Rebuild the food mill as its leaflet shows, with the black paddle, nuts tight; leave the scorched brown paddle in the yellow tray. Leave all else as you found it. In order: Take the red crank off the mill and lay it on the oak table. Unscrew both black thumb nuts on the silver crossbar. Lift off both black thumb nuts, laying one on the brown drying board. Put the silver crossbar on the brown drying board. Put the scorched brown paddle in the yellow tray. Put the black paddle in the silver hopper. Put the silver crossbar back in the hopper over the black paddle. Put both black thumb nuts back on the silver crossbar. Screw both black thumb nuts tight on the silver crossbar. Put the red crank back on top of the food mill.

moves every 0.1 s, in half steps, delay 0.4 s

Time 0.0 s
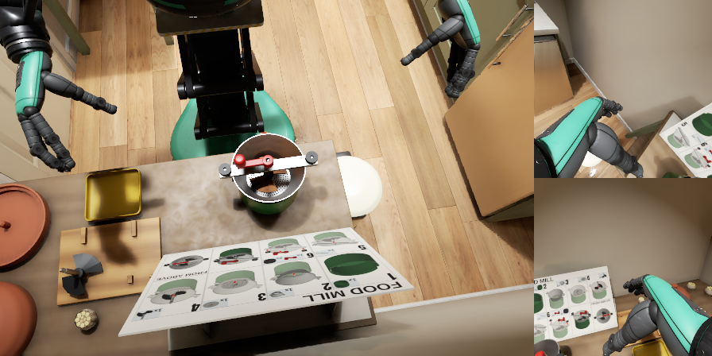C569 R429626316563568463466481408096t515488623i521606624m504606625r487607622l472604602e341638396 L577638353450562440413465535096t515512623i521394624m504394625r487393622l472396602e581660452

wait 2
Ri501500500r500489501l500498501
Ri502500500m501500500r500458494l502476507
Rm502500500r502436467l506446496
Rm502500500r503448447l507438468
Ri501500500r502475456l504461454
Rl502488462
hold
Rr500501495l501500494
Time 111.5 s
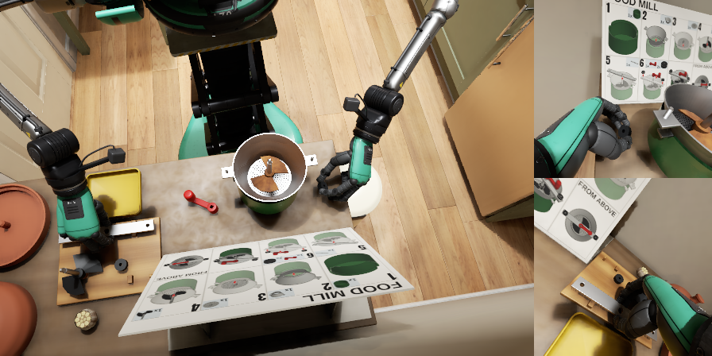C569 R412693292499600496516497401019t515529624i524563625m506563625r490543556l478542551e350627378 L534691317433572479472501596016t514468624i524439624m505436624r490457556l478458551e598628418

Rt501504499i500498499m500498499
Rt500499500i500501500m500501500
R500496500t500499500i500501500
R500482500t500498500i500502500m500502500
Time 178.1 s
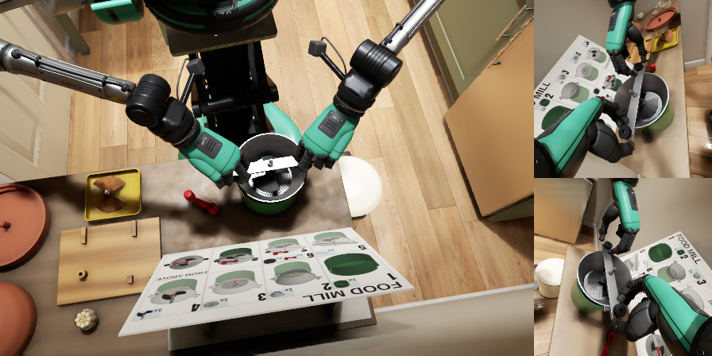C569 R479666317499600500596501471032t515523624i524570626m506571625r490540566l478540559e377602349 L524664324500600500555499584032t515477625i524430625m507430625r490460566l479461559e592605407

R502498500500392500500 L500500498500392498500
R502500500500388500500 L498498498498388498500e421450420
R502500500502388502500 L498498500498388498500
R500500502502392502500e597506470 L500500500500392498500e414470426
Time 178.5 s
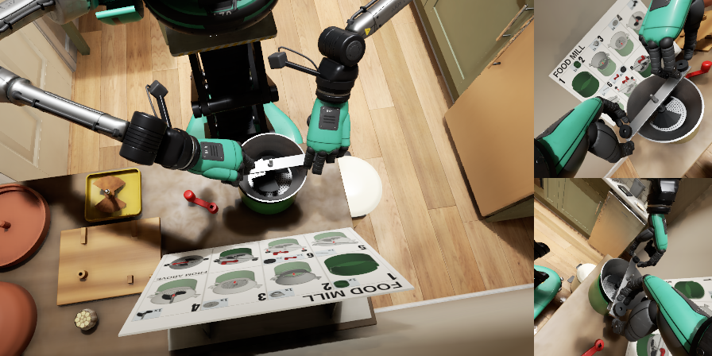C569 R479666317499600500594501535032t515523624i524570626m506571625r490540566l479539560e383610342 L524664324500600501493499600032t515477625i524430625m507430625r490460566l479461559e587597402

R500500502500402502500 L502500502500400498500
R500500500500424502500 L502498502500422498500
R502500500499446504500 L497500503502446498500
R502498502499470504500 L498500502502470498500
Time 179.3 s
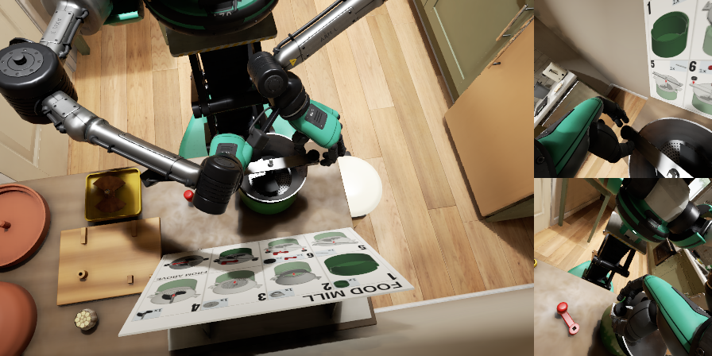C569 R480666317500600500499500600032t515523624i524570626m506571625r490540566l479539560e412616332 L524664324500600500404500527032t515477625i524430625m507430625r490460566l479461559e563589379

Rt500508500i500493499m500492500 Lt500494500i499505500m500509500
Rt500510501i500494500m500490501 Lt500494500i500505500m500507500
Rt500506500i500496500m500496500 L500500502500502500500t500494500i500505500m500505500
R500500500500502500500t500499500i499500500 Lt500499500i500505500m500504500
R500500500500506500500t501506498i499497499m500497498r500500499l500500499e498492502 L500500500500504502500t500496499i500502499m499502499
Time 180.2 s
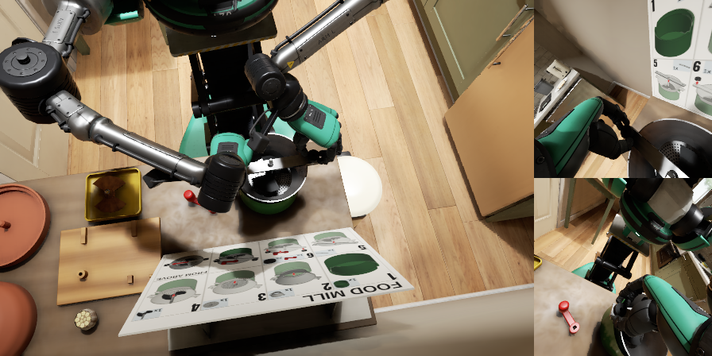C569 R480666317499600500501500600020t515529624i524565625m506564625r490540566l479539559e412615332 L524664324500600500404500528020t515472625i524436626m507438626r490460566l479461559e563589379

R500498500500602498500r500500497l501501498 L498498502500602500500t501486496m500507498r500500497
R500500500500610498500t503518494r500500497l500500498e405488535 L500498502500610502500t501484495i499510497m500508497l500500498
R500500500498612498500r500500497l500500498 L499500504502612502500t501483495i499511497m500509496r500500497l500500498e579544579
R500500500498610498500 L498500502502610502500t501482494l500500498
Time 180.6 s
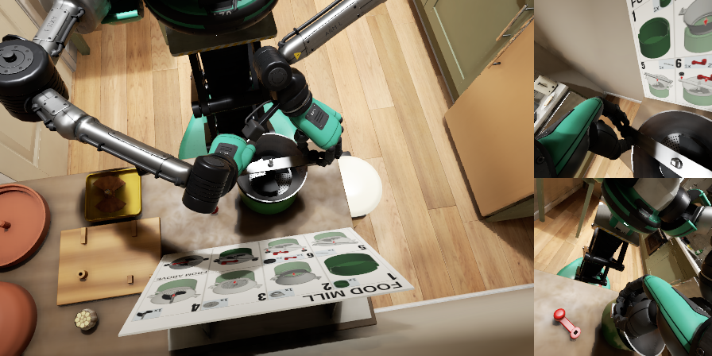C569 R480666317499600499534501594017t514531624i524564625m506563624r490540563l479539556e401615334 L524664324500600501419499559017t515469624i524436625m506438625r491460563l479461557e571588386

R500498500499602496500r500501498l500501498 L498500502500602502500m500509496r500500497l500499498
R500500500501594496500e461462537 L498500502500594502500i498510497r499499498l500499498
R502498500500586498500 L498500502500588502500
R502498500500582498500t501519494m501494498r499501499l500501499 L498500502502584502500
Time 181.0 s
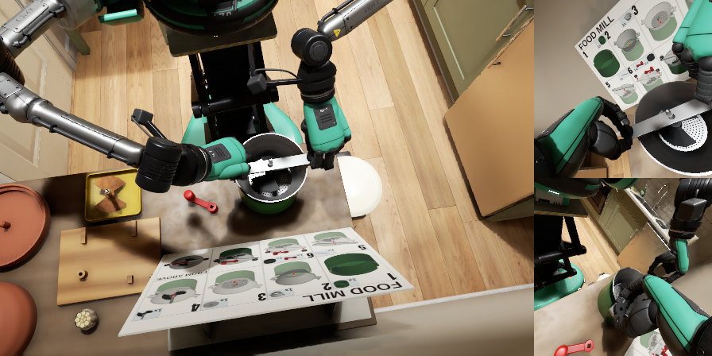C569 R479666317498600500591502542017t515531624i524563625m505561624r491540559l479540554e383610342 L524664324501600501484499599016t515469624i524436625m506438625r491460560l479460554e586597401

R502498498498582498500 L498500502502582500500t503482494r500499499l500499499
R502498498498582500500 L498500500502582500500e499524477
R502498498500586500500i499493498r500501499e533464497 L500500500502586500500
R502498498500592500500 L500500502502590500500t503481494r500499499
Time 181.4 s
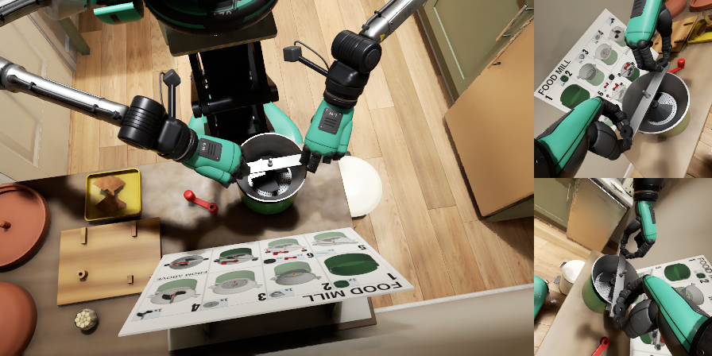C569 R479666317499600501597501477017t515530624i523563625m505561624r491540558l479541552e377602349 L524664324501600500549500587016t514469624i524437625m506439625r490459558l479459552e592605407

R503498497500600500500t504520493r500502499 L502502502502600500500
R503498497498608502500 L502500502502608500500e463516426
R503498497498612502500 L502500502502612500500
R502496498500614502500e615468480 L504500501502612500500e442506420
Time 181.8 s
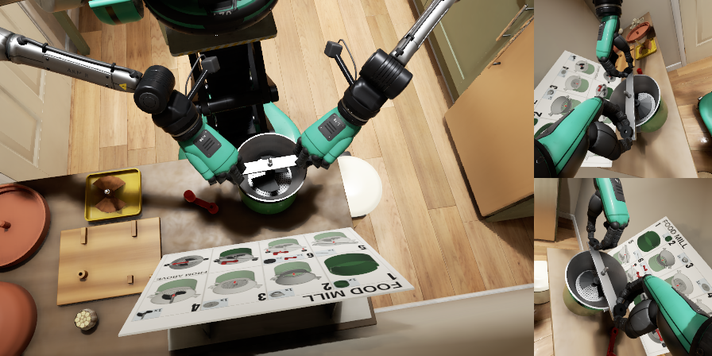C569 R479666318500600501567501426017t513530624i524562625m507561625r490542557l478542551e382594349 L524664324501600500590499544016t514470624i523437625m506439625r490458557l478458551e591610400

R502496498500610502500 L504500501502606500500
R502496500500600502500e597490488 L502500500502598500500e440500438
R500498500500578502500 L502500502500578500500
R500498500500556502500 L502498502500554498500
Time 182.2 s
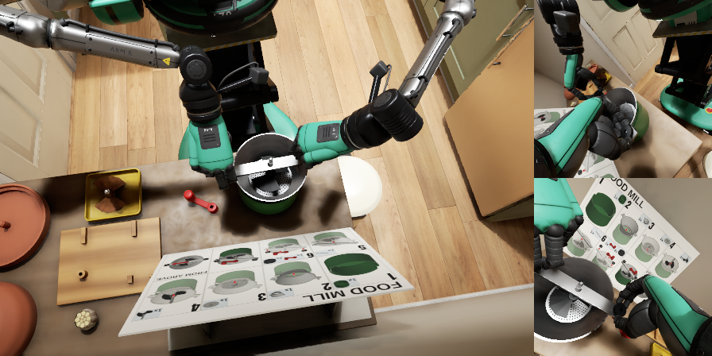C569 R479666317501600501497501400017t514530624i524563625m507562625r490543556l478542551e402587345 L524664324500600499595500468016t514470624i523437625m506439625r490458556l478458551e581614384

R500498502502530502500 L502498502500528498500
hold
hold
Rt503514496i499493498m499494498 Lt502486496i499507498m500506498r500499500
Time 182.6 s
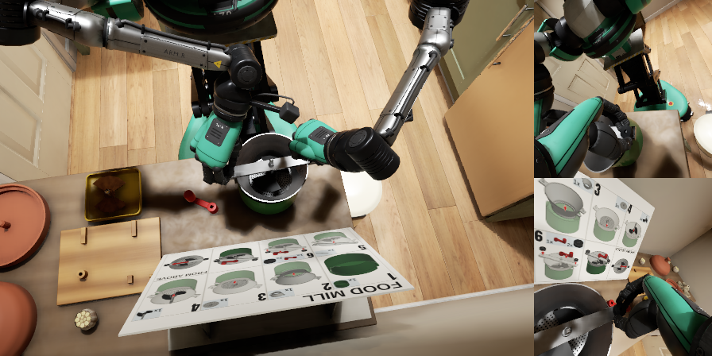C569 R480666317501600500438501422017t514530624i524563625m507562625r490543556l478542551e417586343 L524664324499600499557500418016t514470624i523437625m506439625r490458556l478458551e571614374

Rt501505499i500498499m500498499 Lt501495499i500502499m500502499r500499500
Rt500499500i500501500m500501500 Lt500501500i500499500m500499500r500501500
R500498500500496500500i500502500 L502500500500494498500t500501500i500499500m500499500r500501500
R500498500500480500500t500499500i500502500m500502500 L502500500500478498500t500502500i500498500m500498500
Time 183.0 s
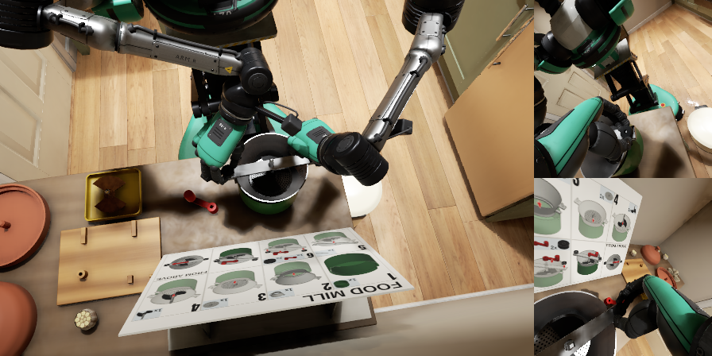C569 R480666317501600500431501427017t514530624i524563625m507562625r490543556l478542551e418586343 L524664324499600500550500414016t514470624i523437625m506439625r490458556l478458551e571614373

R500498500500462500500t500498500i500503500m500503500 L500500500498460500500t500502500i500498500m500498500e524498520
R500498500500436502500t500495500i500505500m500507500r500499501l500499501e449496507 L500500502498436500500t500505500i500495500m500493500r500500501l500501501
R498500500500414502500t500495500r500500503l500499504e426496513 L500500502498414500500t501505500m500493500r500502503
R498500502500398500500t500497500r500499504l500499503 L500498502498396500500t501503500r500501506l500502505
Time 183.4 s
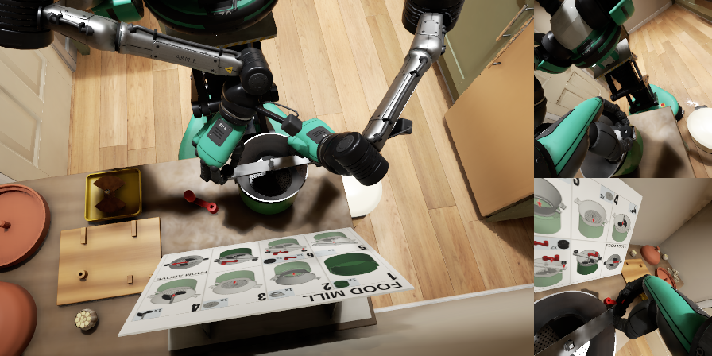C569 R480666317501600500433501425021t515528624i524565625m507563625r490543556l478542551e416586343 L524664324500600500553500415020t514472624i524435625m506437625r490458556l478458551e571614374

R499500504500390500500r500498507l501499506e392524518 L498498502498388502500m500498500e562490581
R500500502500388500500 L498498500498386502500r500500503l501502504
R500498500500390500500r500499504e401542522 L498496500498388502500r500500502l501500504
R498498500500398500500r500500502l500500502 L498496500498396502500r500500502
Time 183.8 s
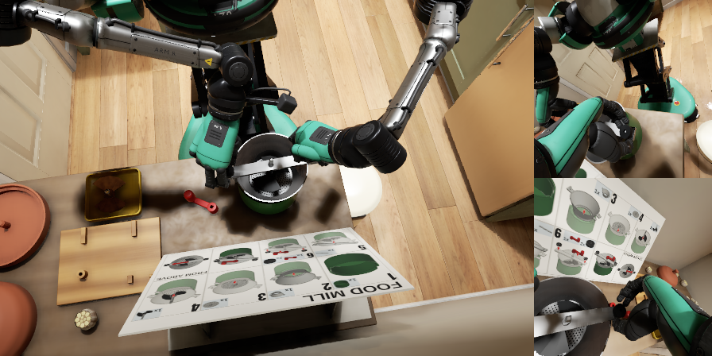C569 R480666317500600501478500402031t515523624i524569625m507570625r490542558l478541553e402587345 L524664324501600500587499451031t514476624i524431625m506430625r490459558l478459552e581613384

R498500502500406498500r500500502 L498496502498404502500
R498502500500412498500l500499501 L498498502498412502500r500500502l500500501e511470545
R498500498500416498500e476540499 L498498500496416501500r500500502l500500501
R499500496500420498500 L498498500498418500500
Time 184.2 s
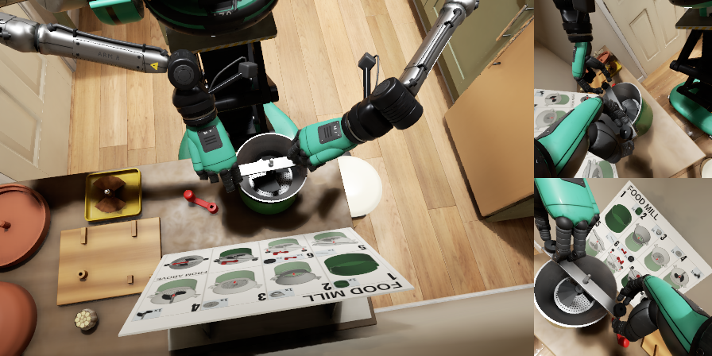C569 R480666317499600501554501416032t514523624i524570625m507570625r490540564l479540558e383594349 L524664324502600501596498529032t515477624i524430625m506429625r490460563l479461557e591610400

R500500498500420498500 L498496502498418500500
R498502500502416500500 L500500502498416500500e488484487
R500500500502410500500 L500500500498410500500
R502500500502400500500e552532460 L500500498498402500500
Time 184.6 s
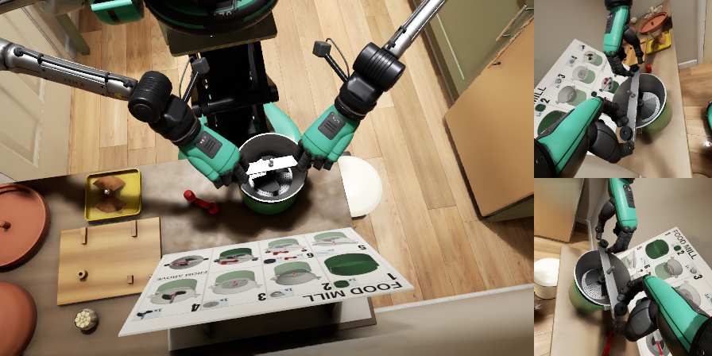C569 R479666317499600500593501464032t514523624i524570625m507570625r490540566l479539560e377603349 L524664324501600500560499580032t515477624i524430625m506429625r490459565l479461559e591603407

R502498500502392500500 L498498498498394498500
R500498500500388502500e587518455 L498498500500388498500e425450420
R500498500500388502500 L496498499500386498500
R502498502500392502500e597506470 L500498500498392498500e414472424
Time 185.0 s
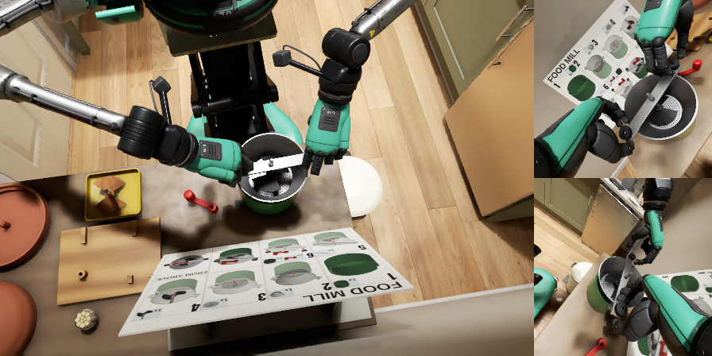C569 R479666317499600500597501526032t514523624i524570625m507570625r490540566l479539560e383612342 L524664324500600501502499600032t515477624i524430625m506429625r490459566l479461560e587598401

R502502502502402502500 L502500502500402498500
R502500500502422502500 L502498502500422498500
R502500500499446504500e551496493 L499500504502446498500e453490469
R500500502499470504500 L498500502502472498500
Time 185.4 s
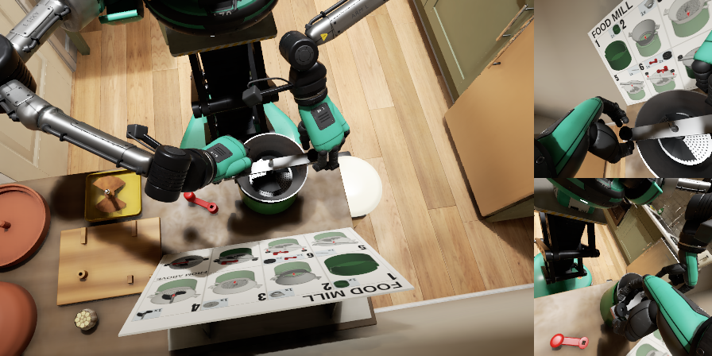C569 R479666317501600499549501587032t514523624i524570625m507570625r490540566l479539560e401615334 L523664324499600500430499571032t515477624i524430625m506429625r490459566l479461560e572590386

hold
L500500502500498500500
hold
hold
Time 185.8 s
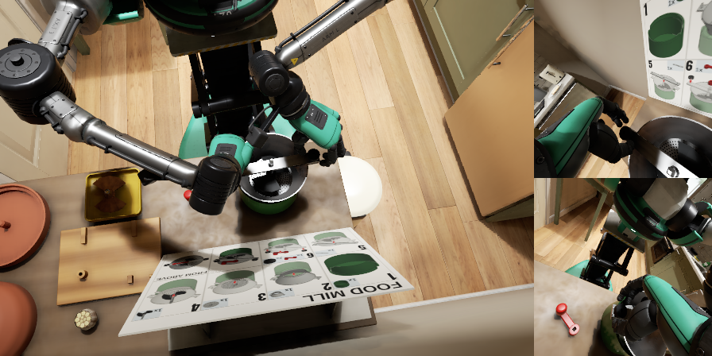C569 R480666317500600500501500600032t514523624i524570625m507570625r490540566l479539560e411615332 L524664324500600500404500529032t515477624i524430625m506429625r490459566l479461560e563588379

Rt501503500i500498500m500497500 Lt500497500i500502500m500502500
R500498500t501508500i500492500m500492500 Lt500492500i500508500m500508500
R500498500498502500500t501502500i499499500m500499500 L500500500500502500500t500498500i500501500m500501500
Rt501507499i499497500m500497499r500500499l500500499 Lt501492498i500504499m500503499r500500499l500500499
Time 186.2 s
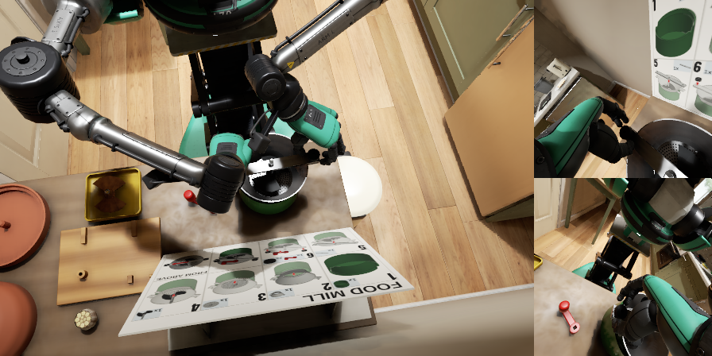C569 R479666317500600500499500600032t514523624i524570625m507570625r490540566l479539560e412615332 L523664324500600500404500527032t515477624i524430625m506429625r490459566l479461560e563588379

R500500500t501513496i499496498m499496497r500500497l501500497 Lt500501500i500503500m500503500r500501500l500501500
R500500500500504500500t501519494i499492498m499492497 L500500500500504500500
R500500500500520500500t501516495r500500497l501501497 L500498500500520500500i500501501m500504501r500500501l500500501
R502498502500538498500t501516495i499493498m500491497r500500497l501501497 L500498502500538500500t500496499i500501499m500501499l500499500
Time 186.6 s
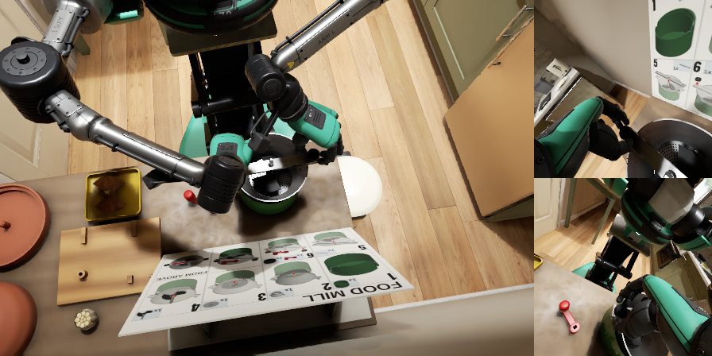C569 R479666317500600499500501600024t515527624i524566625m507566625r490540566l479539560e412615332 L523664324500600500404500527024t515473624i524434625m506433625r490459566l479461560e563588379

R502498502500564498500t500509498i499496499m500494499e445496509 L498500502502564500500t501488497i499505498m500504498r500499498l501499498e539498535
R502498500500586498500r500500497l500500498 L498500500502586500500t502483495i499508497m500506496r500500497
R502498500500602498500r500500497l500500498e411492526 L498498500500602500500m500507497l501500497e574516565
R500500500500610498500t500512497i500496499m500494498l500500498 L500498502500608502500t501485495i498509497m500509496r500500497
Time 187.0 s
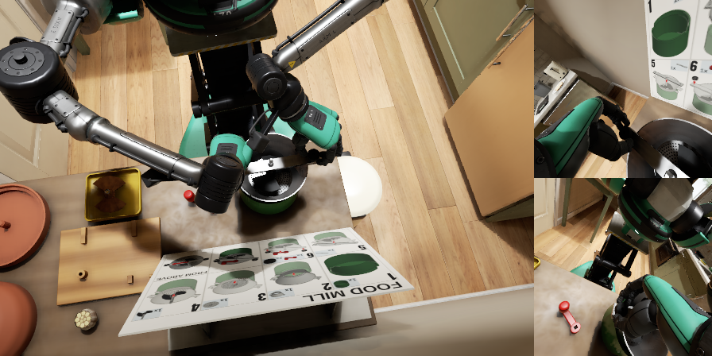C569 R479666317500600499509501600018t516532623i523564625m506565624r490540562l479539556e408616333 L524664324500600500407500536021t515473624i524437626m506437626r490460566l478461560e565588381

R500500500500612498500r500501498l500501498e409482542 L499498504502612502500t501485495r500500497l500500498e579542579
R500500500500610498500t501515496i500495499m500493498 L499500504502610500500l500500498
R500500500498602498500t502516495i499494499m500492497r499501499 L500498502500602500500r500500497l500500498
R500500500499594496500t502518494i499493498m499491496r499501499l500501499e459460538 L500500500500594502500e536540543
